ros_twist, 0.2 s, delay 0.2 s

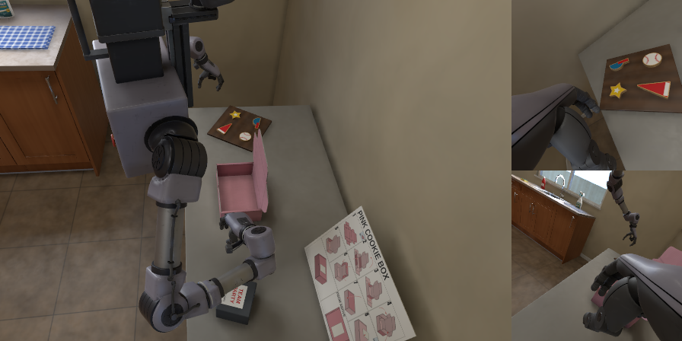R 172 -191 176, -20 21 -96, 3 98 21, 36, tips 15 21 124, 23 73 125, 5 73 125, -11 40 66, -27 38 59. L 354 610 153, -20 3 -98, -97 15 20, 73, tips 15 -3 124, 24 -90 125, 5 -91 125, -11 -40 66, -27 -38 59. Base. Camera -51 -781 1252, 30 58 -76, 93 -37 8

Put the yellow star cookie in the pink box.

right_twist: {linear: {x: 0.000, y: 0.000, z: 0.000}, angular: {x: 0.00, y: 0.00, z: 0.00}}
right_gripper: {position: 0.037}
right_thumb: {thumb_x: 0.000, thumb_y: 0.000, thumb_z: 0.000}
right_index: {index_x: 0.000, index_y: 0.000, index_z: 0.000}
right_middle: {middle_x: 0.000, middle_y: 0.000, middle_z: 0.000}
right_ring: {ring_x: 0.000, ring_y: 0.000, ring_z: 0.000}
right_little: {little_x: 0.000, little_y: 0.000, little_z: 0.000}
left_twist: {linear: {x: 0.000, y: 0.000, z: 0.000}, angular: {x: 0.00, y: 0.00, z: 0.00}}
left_gripper: {position: 0.073}
left_thumb: {thumb_x: 0.000, thumb_y: 0.000, thumb_z: 0.000}
left_index: {index_x: 0.000, index_y: 0.000, index_z: 0.000}
left_middle: {middle_x: 0.000, middle_y: 0.000, middle_z: 0.000}
left_ring: {ring_x: 0.000, ring_y: 0.000, ring_z: 0.000}
left_little: {little_x: 0.000, little_y: 0.000, little_z: 0.000}
cmd_vel: {linear: {x: 0.125, y: -0.055}, angular: {z: -0.12}}
